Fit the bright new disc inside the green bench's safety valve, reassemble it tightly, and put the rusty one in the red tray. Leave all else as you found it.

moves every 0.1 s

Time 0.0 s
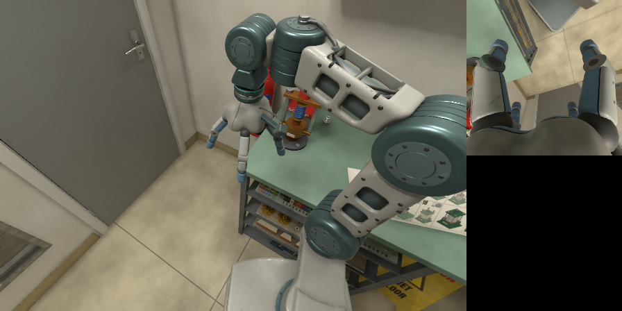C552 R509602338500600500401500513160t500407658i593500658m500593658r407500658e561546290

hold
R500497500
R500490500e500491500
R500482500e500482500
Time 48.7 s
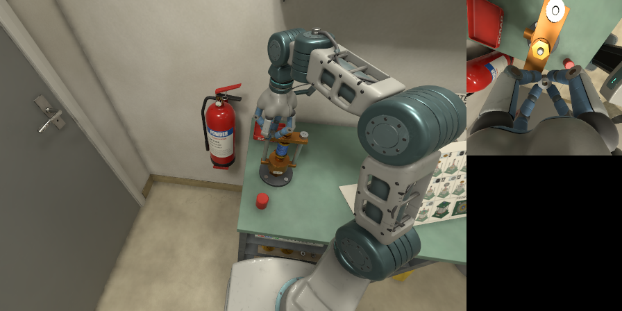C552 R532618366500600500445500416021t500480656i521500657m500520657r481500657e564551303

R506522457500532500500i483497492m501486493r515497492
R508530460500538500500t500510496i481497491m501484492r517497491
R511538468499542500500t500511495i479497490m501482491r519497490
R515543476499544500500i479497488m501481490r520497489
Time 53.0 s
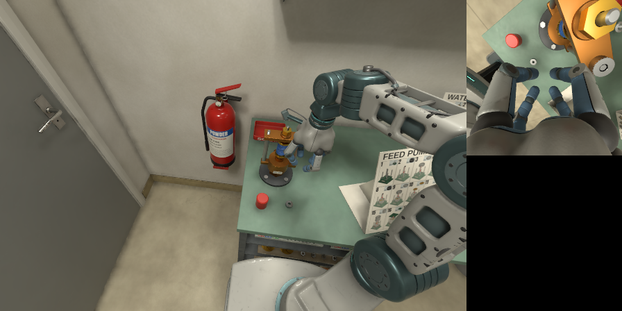C552 R557628349500600500600500502036t500472657i527500658m500527657r473500657e579547282

R505465523500555500500
R506472530500555500500
R504481539500553500500
R503494538499544500500
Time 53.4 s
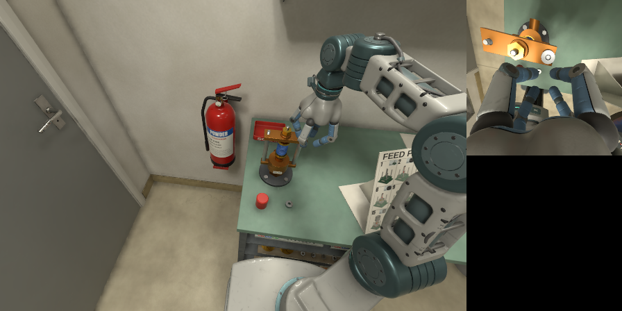C552 R559616362499600500570501429036t500472657i527500658m500527657r473500658e577549292

R503504531500533500500
R502511518500521499500
R500515507500511499500t500504500i494500499m500495500r505500500
R500515501
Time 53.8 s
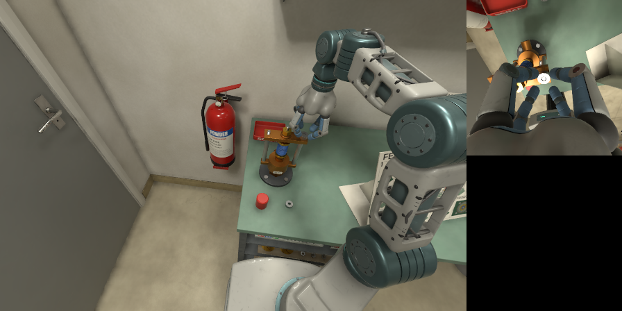C552 R560619371500600499541499409034t500473657i526500658m500526657r474500658e574551300

R500511500t500504500i495500500m500495500r505500500
R500506500501500500500t500504500i496500500m500495500r505500500
Rt500504500i496500500m500495500r505500500
Rt500499500i501500500m500498500r500500499
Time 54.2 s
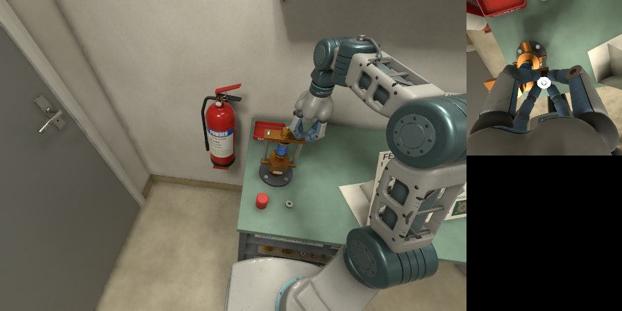C552 R560622371500600500541500409024t500478658i522500658m500521658r479500658e574551300

Rt500510495i483500491m500484491r517500491
Rt500521488i467500479m500468479r533500479
Rt500529482i457500468m500459468r543500468
R500499501500496500500i459500469m500460469
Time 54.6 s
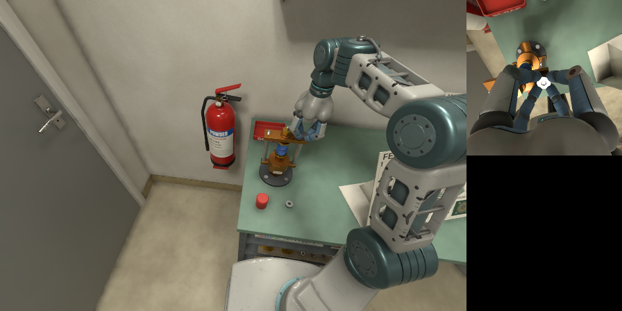C552 R560623371500600500541500409020t500479656i520500657m500518656r481500657e574551300

R500499501500480500500r541500469
R500499500500462500500t500527483
R500499500500449500500
R500499500500442500500e503504500
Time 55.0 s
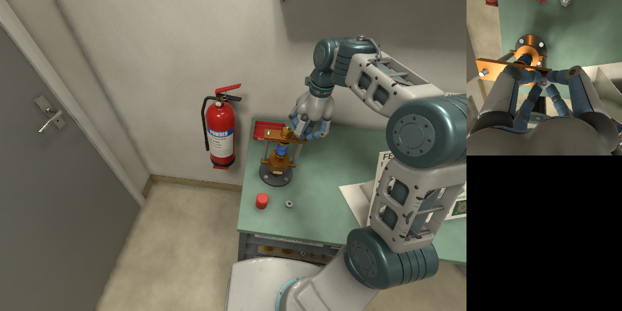C552 R560623371500600500579500439020t500480656i519500656m500518656r481500657e574551301

R500499500500440500500
R500499500500440501500
R500499500500440501500
R500499500500440500500
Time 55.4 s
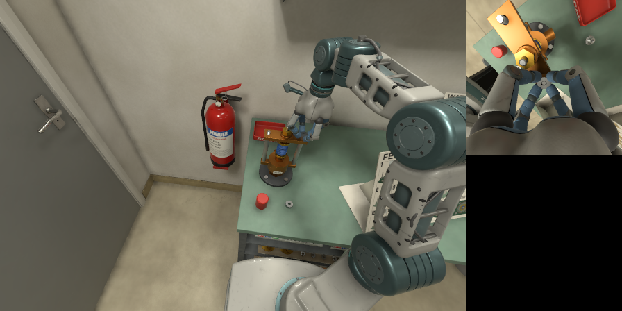C552 R560623371500600500597500523019t500480656i519500656m500518656r481500657e575553301

R500499500500440500500
R500499499500440500500
R500499499500439500500
R500499499500439500500e502504501
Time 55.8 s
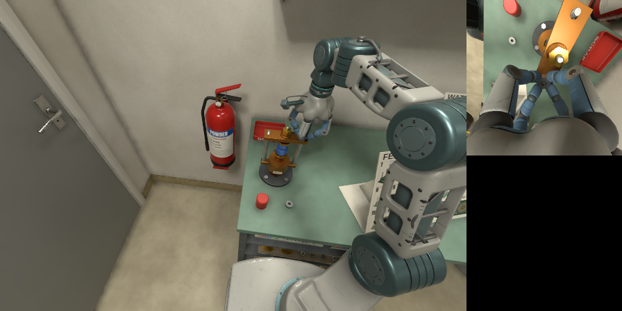C552 R560623371500600500542500591019t500480656i519500656m500519656r481500657e575553300

R500499499499440500500
R500499499500440500500
R500499499500440500500
R500499499500440500500
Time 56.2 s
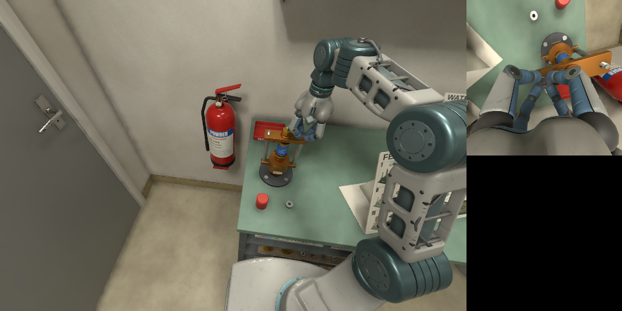C552 R560623371500600501456499590019t500480656i519500656m500519656r481500657e576554300

R500499499499440500500
R501499499500440499500
R501499499500440499500
R501499499500440500500e501503501
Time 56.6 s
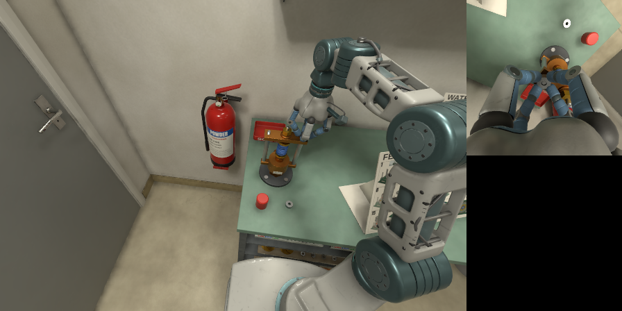C552 R560623371500600500402500522019t500480656i519500656m500519656r481500657e576554300

R501499500500440500500
R501499500500440500500
R501499500500445499500
R501499500500453500500t500520489i467500478m500468479r533500478
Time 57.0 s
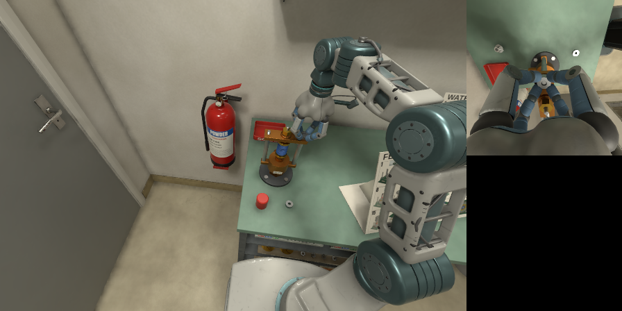C552 R560623371500600500420500439019t500480656i519500656m500519656r481500657e576554301

R501498500500471500500t500507497i488500494m500488494r512500494
R501498500500493500500t500499500i501500500m500501500r499500500
R500496500501519500500t500497500i503500500m500503500r497500500
R501495500501540500500
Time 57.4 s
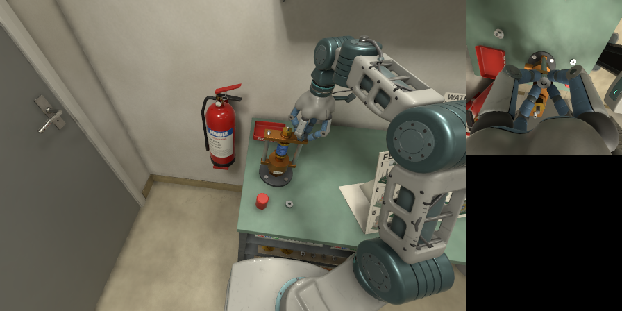C552 R560622371500600500429500429025t500478656i522500657m500522657r478500657e576554300

R500496500500553500500e500502501
R499499500499558500500t500501500i501500500
R500500500499560500500t500499500i502500500m500503500r498500500
R500500500500560500500i503500500r497500500
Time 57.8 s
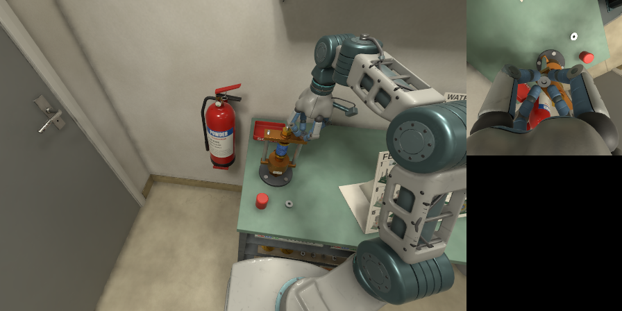C552 R560621371500600500400500505027t500477656i523500657m500523657r477500657e576554301

R500500500500560500500t500497501m500503500
R500500500500560500500
R500500500500560500500i501500501m500501501r499500501e500502501
R500500500500560500500t500499501i501500501m500501501
